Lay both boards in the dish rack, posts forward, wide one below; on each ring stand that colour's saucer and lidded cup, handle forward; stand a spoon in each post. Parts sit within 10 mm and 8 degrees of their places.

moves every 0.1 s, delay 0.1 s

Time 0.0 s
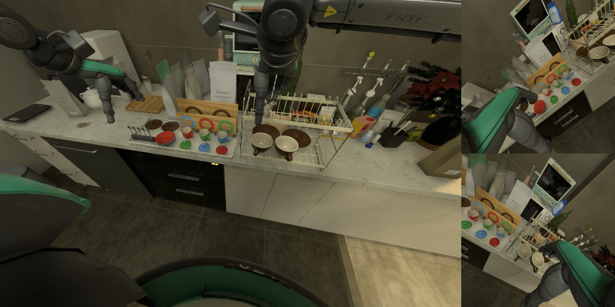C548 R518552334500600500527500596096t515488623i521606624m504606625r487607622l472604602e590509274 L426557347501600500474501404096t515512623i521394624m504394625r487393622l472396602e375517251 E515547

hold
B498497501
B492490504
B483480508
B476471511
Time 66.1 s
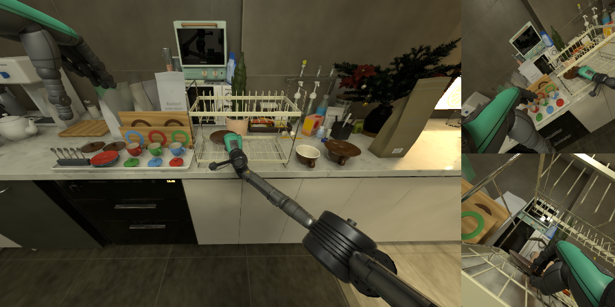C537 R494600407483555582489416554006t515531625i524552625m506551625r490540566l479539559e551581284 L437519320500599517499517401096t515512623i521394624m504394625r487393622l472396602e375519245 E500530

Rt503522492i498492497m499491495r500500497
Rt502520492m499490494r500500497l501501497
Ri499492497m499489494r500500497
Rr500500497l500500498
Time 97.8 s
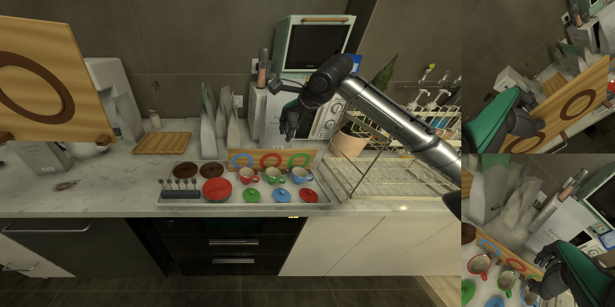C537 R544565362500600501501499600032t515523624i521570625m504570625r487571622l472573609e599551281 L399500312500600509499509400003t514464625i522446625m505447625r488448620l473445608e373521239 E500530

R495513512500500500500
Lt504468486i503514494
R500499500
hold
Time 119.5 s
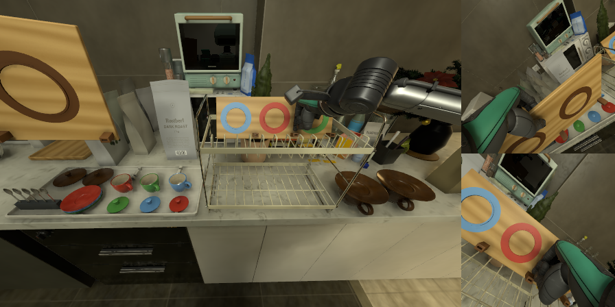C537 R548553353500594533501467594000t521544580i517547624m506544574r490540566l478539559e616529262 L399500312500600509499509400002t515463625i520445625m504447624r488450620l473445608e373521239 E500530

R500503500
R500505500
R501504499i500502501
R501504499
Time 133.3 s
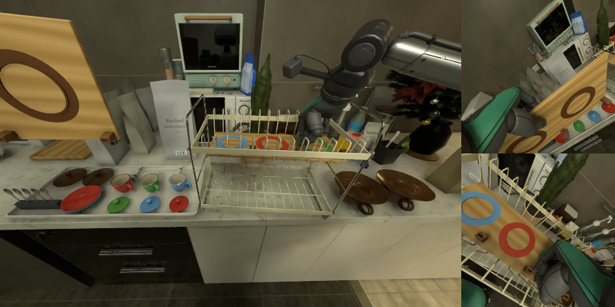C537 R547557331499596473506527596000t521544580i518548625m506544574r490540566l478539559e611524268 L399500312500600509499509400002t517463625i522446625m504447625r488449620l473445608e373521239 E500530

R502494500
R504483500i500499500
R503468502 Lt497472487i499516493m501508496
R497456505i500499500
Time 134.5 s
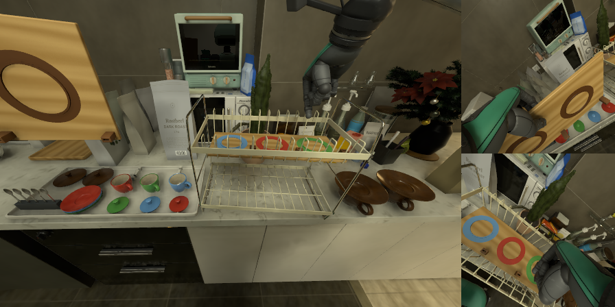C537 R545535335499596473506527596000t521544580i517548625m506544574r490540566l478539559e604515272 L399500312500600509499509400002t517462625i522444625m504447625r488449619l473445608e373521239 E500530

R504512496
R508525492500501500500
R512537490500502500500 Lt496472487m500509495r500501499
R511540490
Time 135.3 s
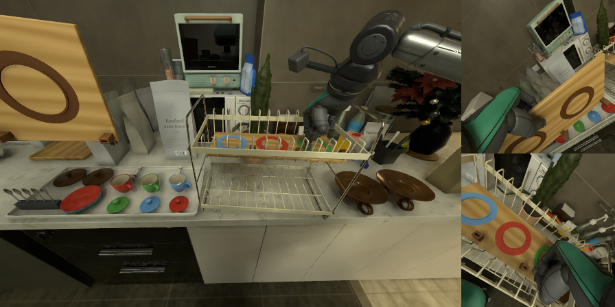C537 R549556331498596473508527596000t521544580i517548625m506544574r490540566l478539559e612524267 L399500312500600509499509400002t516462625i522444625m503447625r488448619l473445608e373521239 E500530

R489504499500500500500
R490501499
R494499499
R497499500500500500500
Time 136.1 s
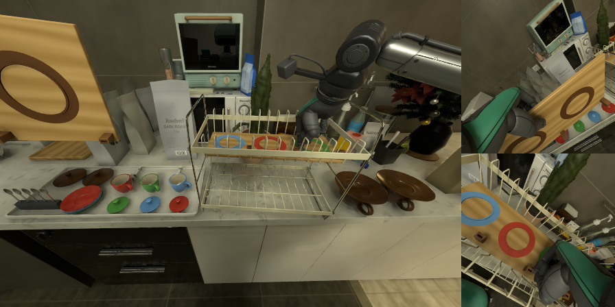C537 R545557331498596473508528596000t521544580i517548625m506544574r490540566l478539559e610525269 L399500312500600509499509400002t516462625i522444625m503447625r488447619l473445608e373521239 E500530

R504492497501500500500i500499500
R506483495502500501500e504492492
R505469495
R502460497
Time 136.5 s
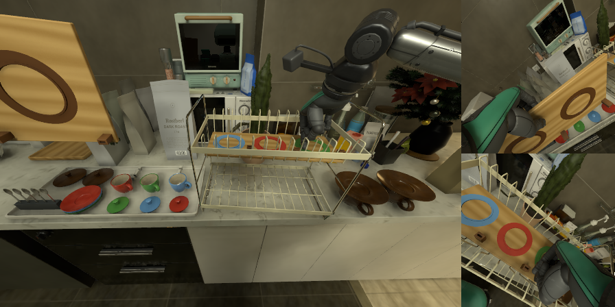C537 R547553330497597474508526596000t521544580i517547624m506544574r490540566l478539559e611524268 L399500312500600509499509400002t515462625i522445625m503446625r488447620l473445608e373521239 E500530

R501454499i500501500
R500454499
R500462499
R500472499
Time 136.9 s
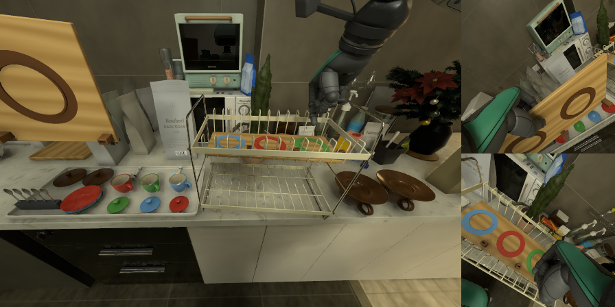C537 R547535330497597474508526596000t521544580i517548624m506544574r490540566l478539559e608517269 L399500312500600509499509400002t515462625i522445625m503446625r488447620l473445608e374521239 E500530

R501485499
hold
hold
hold
hold
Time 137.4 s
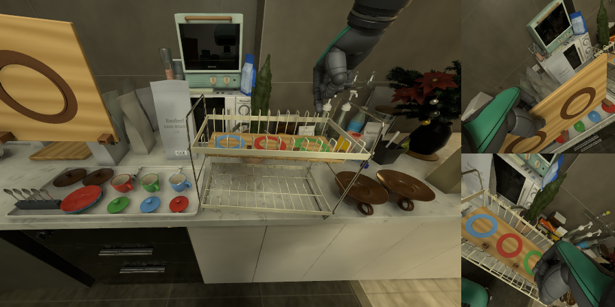C537 R547530330497597474508526596000t521544580i517548624m506544574r490540566l478539559e606515270 L399500312500600509499509400002t515462625i522445625m503446625r488447620l473445608e373521239 E500530

Ri500498499
Rt500500508i499506502m500500504r500500501 Lt496472488m502510495r500502499
R500500500t498492529i499527505m499505522r499498513l501498506
Rt495467542i501546503m498528544r498512541l500500526
Rt495449533i503543499m498551543r497544552l497525546
Rt497456514i504530496m499550525r498561538l493560536
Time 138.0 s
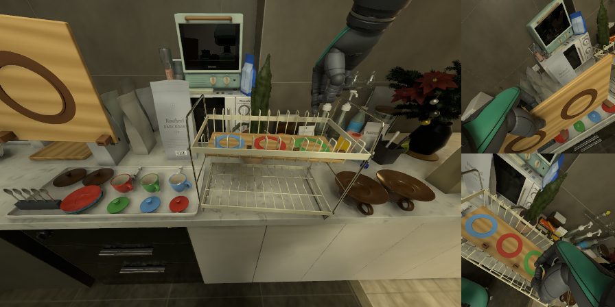C537 R547530330497597474508526596012t519535610i516575629m505550601r490538585l479536570e606515270 L399500312500600509499509400003t515463625i522446625m505446625r487447620l473445608e373521239 E500530

Rt498474499i503515496m500532507r499548513l494562513
Rt499490498i502507498m500517500r500526500l498538496
Rr500512498l500514495
hold
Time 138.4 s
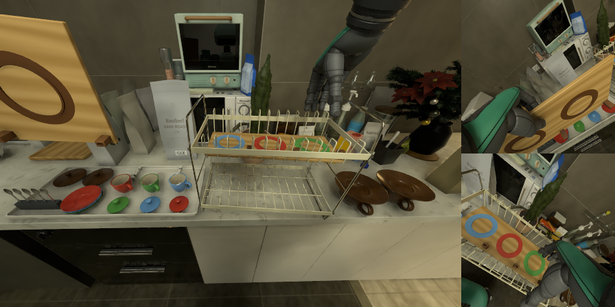C537 R547530330497597474508526596096t515489623i520603625m504602626r487601623l471600604e606515270 L399500312500600509499509400003t515463625i522446625m505446625r487447620l473445608e373521239 E500530

R501499499500501500500t500505501i500497501m500497500r500499499l501500500
R504498500501505499500t500511501i500491501m500491500r500491500l500495503
R508498502502510499500t500515501i500488501m500488500r500488500l500491504
R511497503503516499500t500512500i500489500m500488500r500488500l500491504e501495496
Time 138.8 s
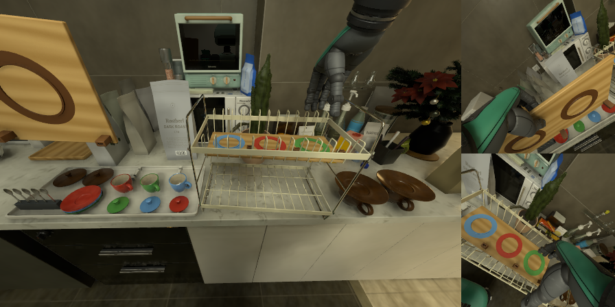C537 R548530330497597475512525596087t515497625i521598626m504599625r487600622l472600605e606514270 L399500312500600509499509400003t515463625i522446625m505446625r487447620l473445608e373521239 E500530

R513496504504519499500t500511500i500490500m500488500r500488500l500493503e501495496
R514495504504520498500t500512500i500490500m500488500r500488500l500491502e500495497 Lt498471487i498514494m500511494
R515496504503520498500t500513500i500490500m500488500r500488500l500487501e499491496
R515495504503521498500t500511500i500490500m500488500r500488500l500487500e499485492
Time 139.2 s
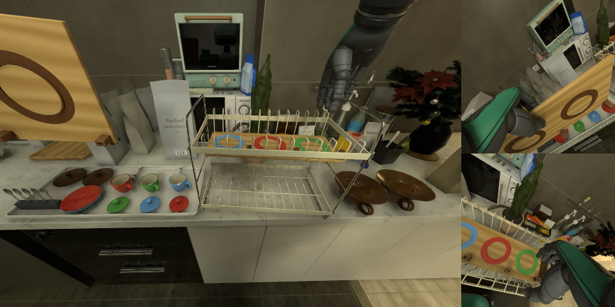C537 R552529332493598480534521592060t515510625i521586626m504586625r487586622l472590609e606513269 L399500312500600509499509400003t515463625i521446625m505446625r487447620l473445608e373521239 E500530

R514495504504521498500t500508500i500489500m500490500r500493500l500489500e497480490 Li500516493
R514495504504521498500t501507498i500495499m500497499r500495500l500495500e496481490
R514496504504520498500t500499500i500497500m500498500r500498500e495481491
R514495505504520498500t500502500i500496500m500499500r500497500l500499500e495483492 Li497512495
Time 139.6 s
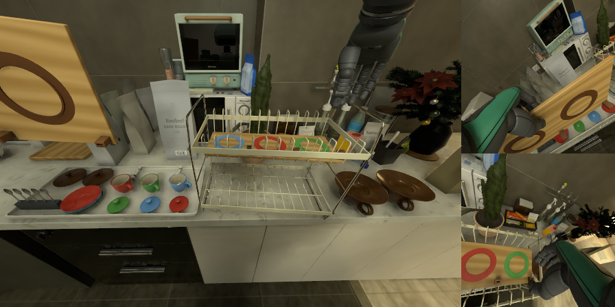C537 R558527334491599487559515579036t515523624i521573626m504573625r487574622l472575609e605506265 L399500312500600509499509400003t514463625i523446625m505446625r487447620l473445608e373521239 E500530

R514495504504520498500t501516497i500489498m500494499e493484494
R514496504504521498500t500501500i500499500m500499500r500499500e492486496
R514496504504521498500e492488498 Lt500470486i498513494r501503499
R514495505504521498500t499491502e491486497
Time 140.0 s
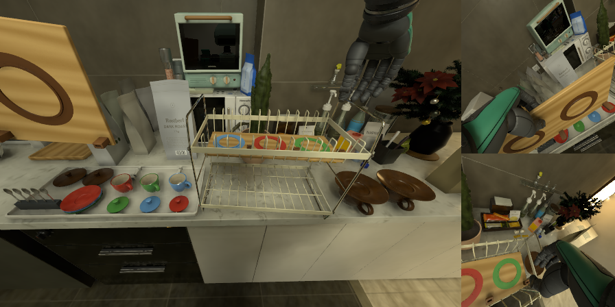C537 R563525336491600495580510560022t516531623i521566625m504570625r487572622l472574609e603500262 L399500312500600509499509400003t514463625i522446625m505446625r487447620l473445608e373521239 E500530

R514496504503520498500e490488498
R514495504504520498500e490491501
R513496504504520498500e492495504
R513496505504521498500e491496506
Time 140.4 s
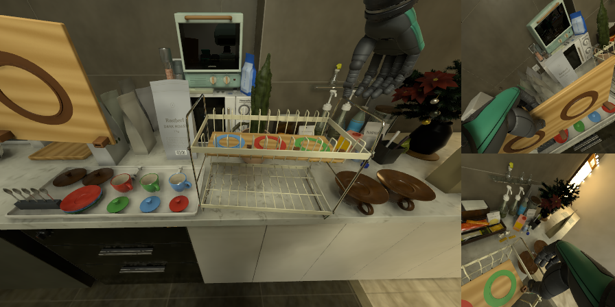C537 R569524338494600503593505535034t515522625i521571626m504572625r487572622l472574609e599495262 L399500312500600509499509400003t514463625i522446625m505446625r488446620l473445608e374521239 E500530

R514497504503521499500e491496506 Lt501470487i498514494
R514496504503520499500e489494504
R512495504503519498500e488491501
R509497503503515498500e488491501
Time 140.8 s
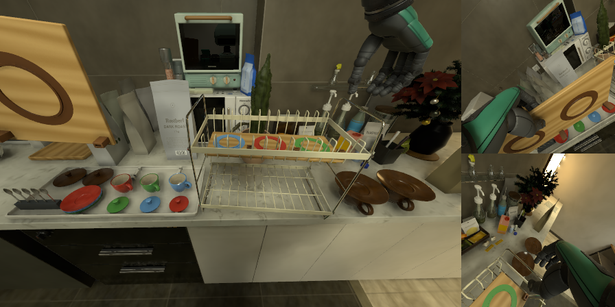C537 R575522340497600509600502507034t515522625i521571626m504572625r487572622l472574609e595493264 L399500312500600509499509400003t514463625i522446625m505446625r488447620l473445608e373521239 E500530

R506497502502510499500e492493500
R504498500501505500500e496496499
Lt502470487
hold
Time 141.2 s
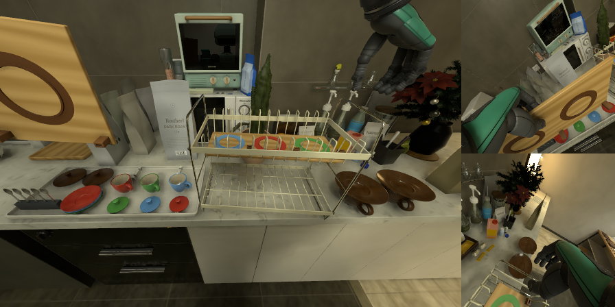C537 R578521341501599512600501491034t515522625i521571626m504572625r487572622l472574609e592491264 L399500312500600509499509400003t514463625i521446625m505446625r488447620l473445608e374521239 E500530

R500500500
hold
hold
hold
R501510503
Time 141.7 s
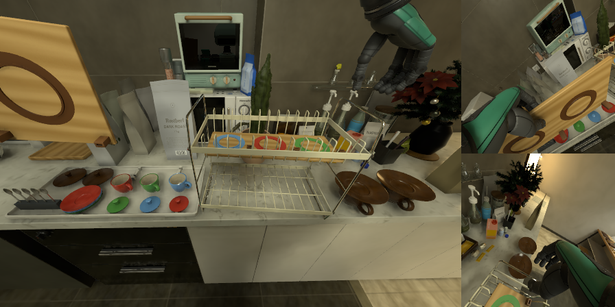C537 R578521342501599512600501491034t515522625i521571626m504572625r487572622l472574609e592490264 L399500312500600509499509400003t514463625i521446625m505446625r488447620l473445608e374521239 E500530

R502520506500499499500
R502526506 Lt503470486
R502523504
R501520502
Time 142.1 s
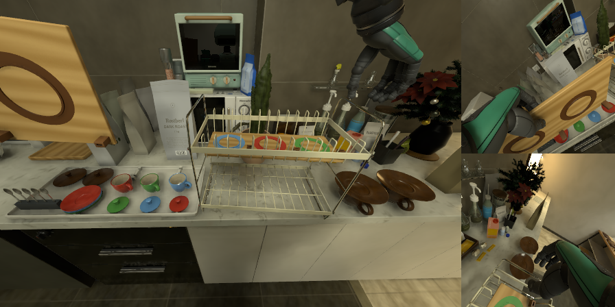C537 R578528343501599512600500492034t515522625i521571626m504572625r487572622l472574609e593493266 L399500312500600509499509400003t514463625i521446625m505446625r488447620l473445608e373521239 E500530

R501516500
R500509499
hold
hold
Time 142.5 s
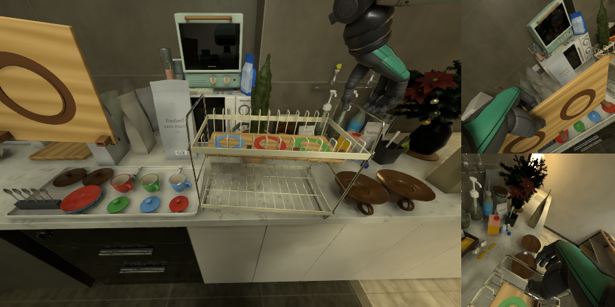C537 R578534344501599512600500492034t515522625i521571626m504572625r487572622l472574609e595495266 L399500312500600509499509400002t515463625i521445625m505446625r488447620l473445608e373521239 E500530

hold
R501500500t500507500i500494500m500495500r500495500l500495500
hold
Rt500507500i500494500m500495500r500495500l501495500
Rt500506500i500494500m500495500r500495500l501495500
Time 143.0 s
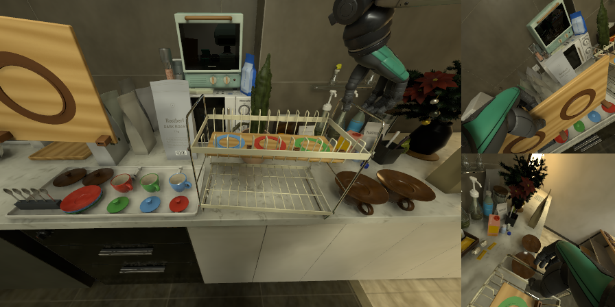C537 R578535344501599512600500492024t515528625i521566626m504567625r487567622l472570609e595495266 L399500312500600509499509400002t515463625i521445625m505446625r488447620l473445608e373521239 E500530

Rt500505500i500494500m500495500r500495500l500495500
Rt500506500i500493500m500495500r500495500l500495500 Lt503471487i498515493
Rt500506500i500493500m500495500r500495500l500495500
Rt500506499i500493499m500495500r500495500l500495500
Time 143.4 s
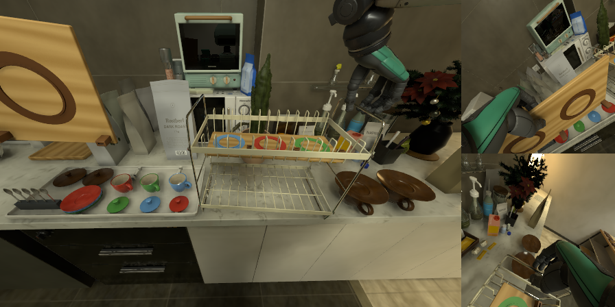C537 R578535344501599512600500492012t515534625i521559626m504562625r487562622l472564609e595495266 L399500312500600509499509400002t515463625i521445625m505446625r488447620l473445608e373521239 E500530

Rt500506499i500493499m500495500r500495500l500495500 Li501517493
Rt500505500m500495500r500495500l500495500 Li501518492r500499501
Rt500499500m500495500r500495500l500495500 Lt502470487i499517493
Rt500499500m500495500r500495500l500495500 Lt500470486i496513494
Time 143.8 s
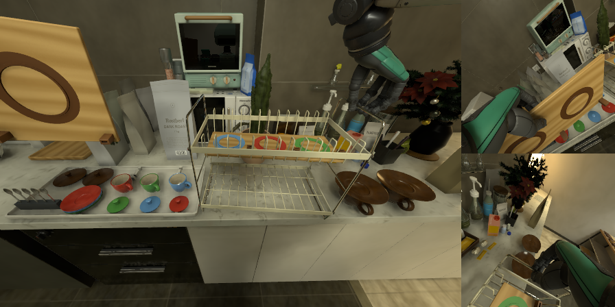C537 R578535344501599512600500492000t515539625i521551625m504556625r487556622l472558609e595495266 L399500312500600509499509400002t517463625i524446625m505447624r488448620l473445608e374521239 E500530

Rt501511496i500495498m500499499r500494500l500494500 Li496512495r500503499
Rt502522492i499491496m500498497
Rt503528488i499488495m500497497l501497499 Lt501470487i498515493r500503499
Ri499488495l502497499
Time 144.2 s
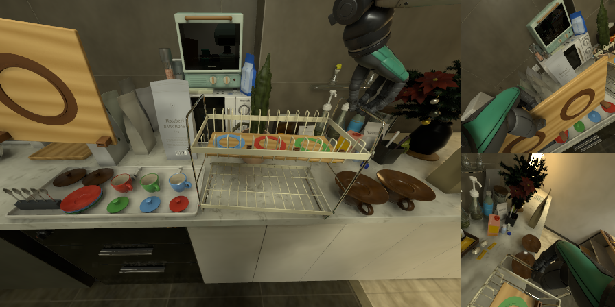C537 R578535344501599512600500493000t515541624i521550625m504551623r487549622l471552610e595495266 L399500312500600509499509400002t516463625i521444626m505447625r488448620l473445608e374521239 E500530

Rt503524489 Lt501471487i499517492
R502498499
R502495500501500500500i498488494
R503493501 Li497515494r501502499
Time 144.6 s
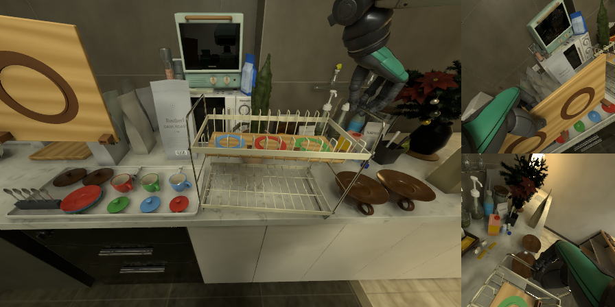C537 R578535344501599512600500493000t515542624i522550625m504550623r487548622l472553610e595495266 L399500312500600509499509400002t517463625i523445625m505447624r488448620l473445608e374521239 E500530

R505493504501499500500r501496498
R506493506500498500500
R507495507500498500500t503524489
R507495507501497500500
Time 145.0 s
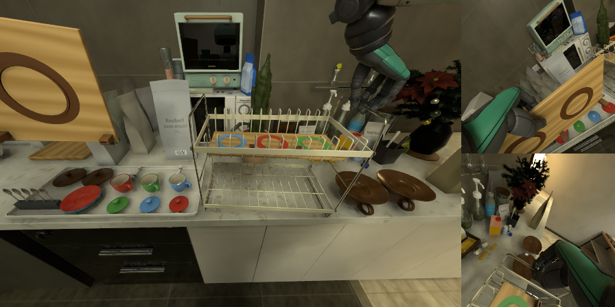C537 R579534345501599512600500495000t515542624i523550625m504550623r488548622l472552610e595495266 L399500312500600509499509400002t517463625i522445626m505447624r489449620l473445608e373521239 E500530

R508493507501497500500e499498499
R507493507501498500500e498498500
R505497504501499500500e499499500
R502502501e501501500
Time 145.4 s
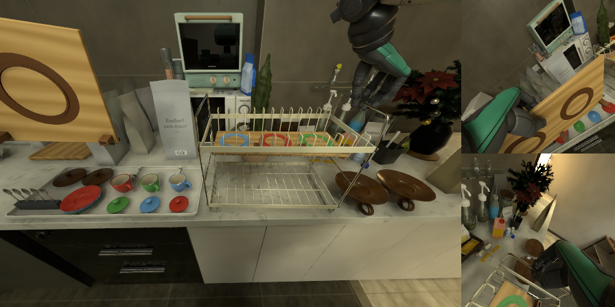C537 R582533349501599512600500499000t515542624i523550625m504550623r488547621l472552610e594495267 L399500312500600509499509400002t517463625i522445626m505447624r489449620l473445608e373521239 E500530

Re501501500 Lt499471487i498516493m500509495r500502499
R499500499t504523490i497486494r500498499l502496498
hold
hold
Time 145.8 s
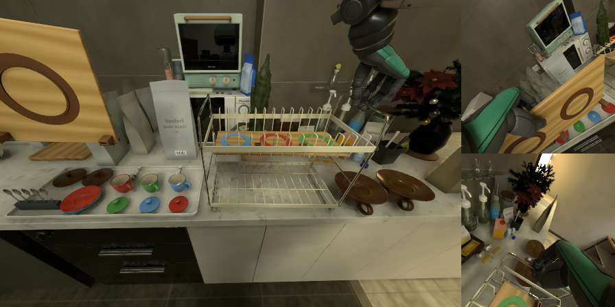C537 R583534350500599512600500500000t516543624i524550625m504550623r488547621l472552610e594496267 L399500312500600509499509400002t517463625i522445626m505447624r488449620l473445608e373521239 E500530

Rt502522490i492485493
R498498499i492484492r500499500l500497499
hold
hold
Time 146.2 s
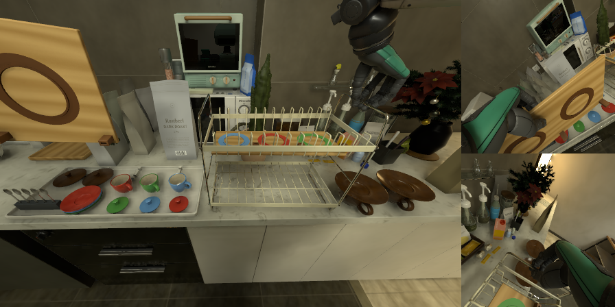C537 R583534350501599512600500500000t516543624i525550625m504549622r487547621l473553609e595496267 L399500312500600509499509400002t517463625i522445626m505447624r488449620l473445608e373521239 E500530

R498500499t504522490i497484492l503496498 Lr500503498
R497501498
R497502499
R497501499l502497499
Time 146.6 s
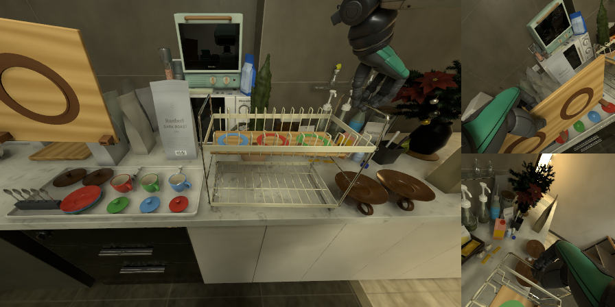C537 R583535350501599512600500500000t515543624i522550625m504549623r487547622l473553609e595496267 L399500312500600509499509400002t517463625i522445626m505447624r488449619l473445608e373521239 E500530

R498500499
hold
hold
hold
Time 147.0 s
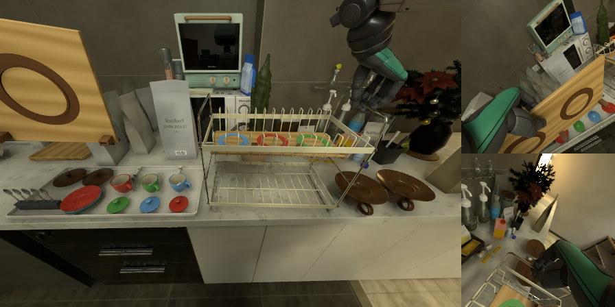C537 R583535350501599513600500500000t515544623i522550625m504550623r487547622l473553609e595496267 L399500312500600509499509400002t517463625i522445626m505447624r488449619l473445608e373521239 E500530

Rt505521491l501497499
hold
hold
R499496499
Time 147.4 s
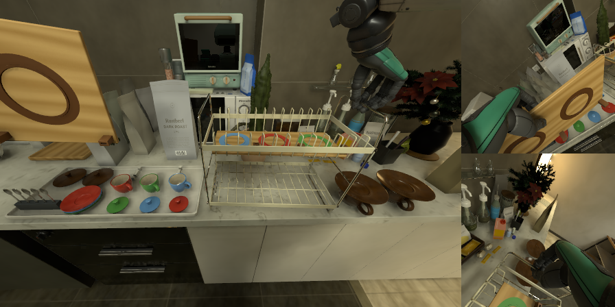C537 R583535350501599513600500500000t515544624i522551625m504550623r487547622l472553609e595496267 L399500312500600509499509400002t517463625i522445626m505447624r488449619l473445608e373521239 E500530

Ri497483492m501498500r501498499l502496499
hold
Lt498471487m499508496r501503498
Ri496482491m500498499r501497499l501496498
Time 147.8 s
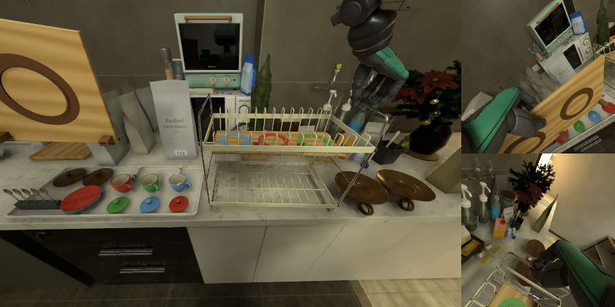C537 R583535350500599512600500500000t516544624i523550625m505549623r488547621l473553610e595496267 L399500312500600509499509400002t517463625i522445626m505447624r488449619l473445608e373521239 E500530

R499501499t503515494i496487494m500499499r500498499l501497499
Rt501505499i499496499r500499500l500499500 Li498516492m501506497r500502499
Rt500499500i502501500m500501500r500501500l500501500
R498499499t500498499i503502500m500502500r500502500l500501500
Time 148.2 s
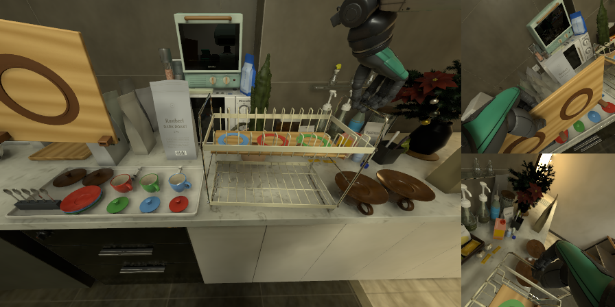C537 R583535350500599513600500500000t515543624i521551626m505549623r487547622l472553610e595496267 L399500312500600509499509400002t516463625i522445625m503447624r489449619l473445608e373521239 E500530

Rt500497499i501502499m500503500r500503500l501502500
Rt500497500i501502500r500503500l501502500
Rt500493501i501506500m500507501r500506500l501506500
Rt500488501i500513500m500513502r499517499l500511499
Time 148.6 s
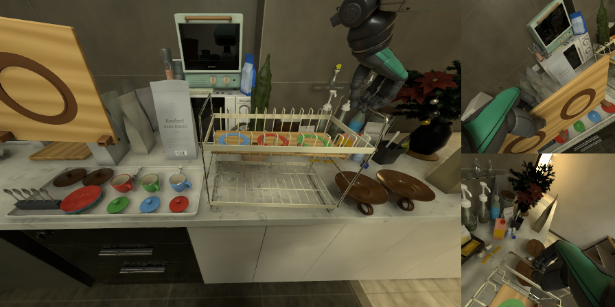C537 R583535350501599513600500500000t515540623i524555626m505552623r487550622l473556610e595496267 L399500312500600509499509400002t516463625i523445625m503447625r488448619l473445608e373521239 E500530

Rt500486501i498514500m500515502r501514499l500513499
Rt500490500i498509500r500513500l500508499 Li497515493m501507496r501504498
Ri498503500l500506500
Rm499502500
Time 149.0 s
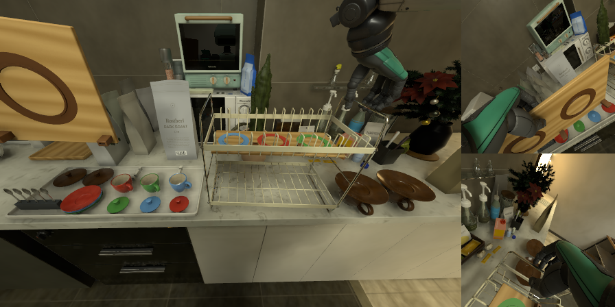C537 R583535350501599513600500499027t515526625i523569626m505567625r488567621l473569609e595496268 L399500312500600509499509400002t516463625i522445625m504447624r488448619l473445608e373521239 E500530

Rr500501500
hold
hold
hold
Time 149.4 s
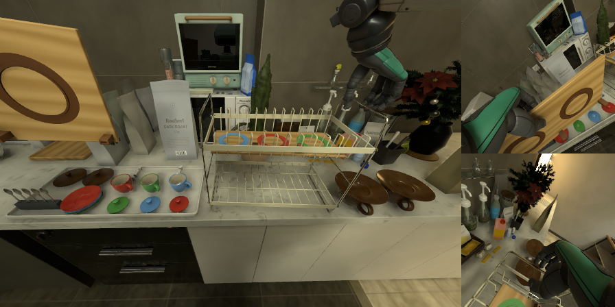C537 R583535350501599512600500499030t515525624i522569626m504569625r487570622l473572609e595496268 L399500312500600509499509400002t516463625i521445625m504447624r489449619l473445608e373521239 E500530

R500487499
R499474498500499500500
R497469494501493498500
R497475488502487496500
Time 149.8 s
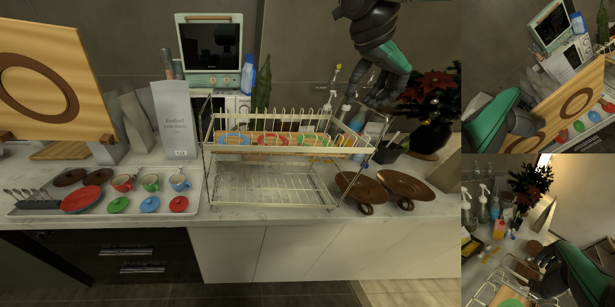C537 R583531350500599512600500500030t515524624i522569626m504569625r487570622l473572609e594495267 L399500312500600509499509400002t516463625i521445625m504447624r489449619l473445608e373521239 E500530

R497484484503483495500
R498490483503482495500e519499476
R498494483503481495500e520501476
R497496483503480495500e523509479
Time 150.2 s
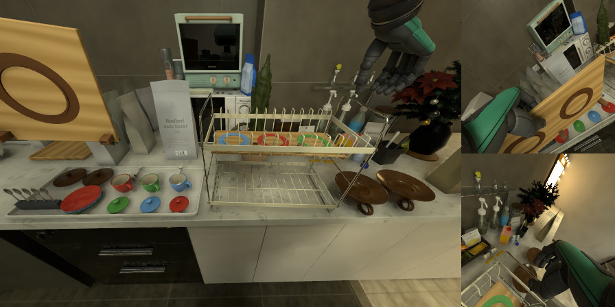C537 R581523345504599516598493520030t515524624i522569626m504569625r487570622l473572609e599494260 L399500312500600509499509400002t516463625i521445625m504447624r489449619l473445608e373521239 E500530

R497496483503480495500e525516482
R497496483503481494500e524518483
R497495483503481494500e522520485
R497495483503481495500e521521485
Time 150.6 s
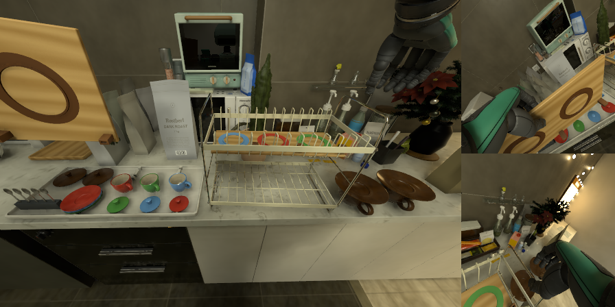C537 R580521338506597522588484545030t515524624i522569626m504569625r487570622l473572609e608498252 L399500312500600509499509400002t516463625i521445625m504447624r489449619l473445608e373521239 E500530

R498496483503481495500e520523485
R498495483503480495500e519524485
R497496483503480494500e518526486
R497496483503481495500e516527487
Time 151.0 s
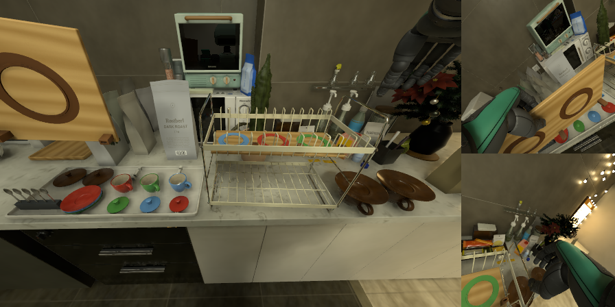C537 R579519332507596528571476566030t515524624i521569626m504569625r487570622l473572609e617508246 L399500312500600509499509400002t516463625i521445625m504447624r489449619l473445608e373521239 E500530

R497496483503481495500e514526486
R498495483503481495500e512525485
R498495483503480494500e510524485
R498496483503480494500e509523483
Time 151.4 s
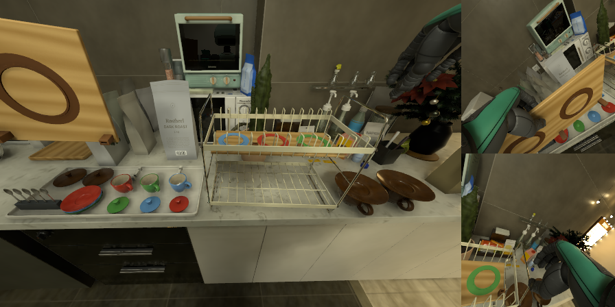C537 R577517325506594534549468581030t515524624i521569626m504569625r487570622l473572609e622518240 L399500312500600509499509400002t516463625i521445625m504447624r489449619l473445608e373521239 E500530

R498495483503481495500
R498495483503481495500
R497495483503481495500
R498495484503482495500
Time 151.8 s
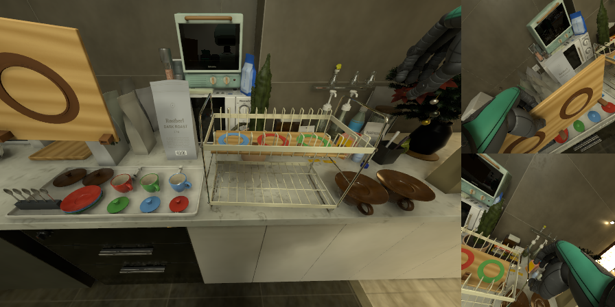C537 R576515319504592539523461589030t515524624i521569626m504569625r487570622l473572609e626527233 L399500312500600509499509400002t516463625i521445625m504447624r489449619l473445608e373521239 E500530

R498497488502486497500
R499498492501491498500
R500499496500495499500
hold
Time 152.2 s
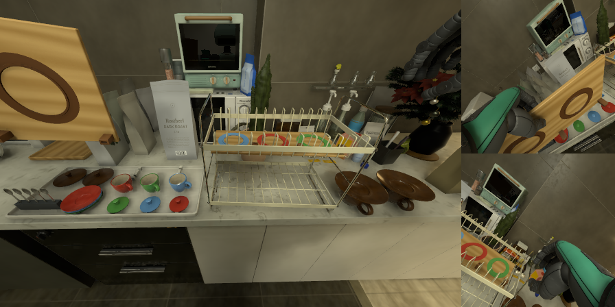C537 R575514314501591542501458591030t515524624i521569626m504569625r487570622l473572609e627533228 L399500312500600509499509400002t516463625i521445625m504447624r489449619l473445608e373521239 E500530

hold
hold
B499501500
B496505499
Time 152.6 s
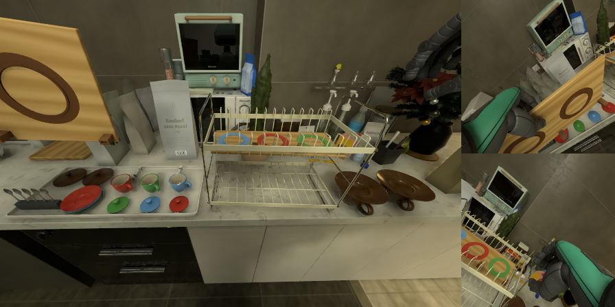C537 R575514314500591542500458591030t515524624i521569626m504569625r487570622l473572609e627533228 L399500312500600509499509400002t516463625i521445625m504447624r489449619l473445608e373521239 E500530

B491510499
B485516498
B480521498
B475527497
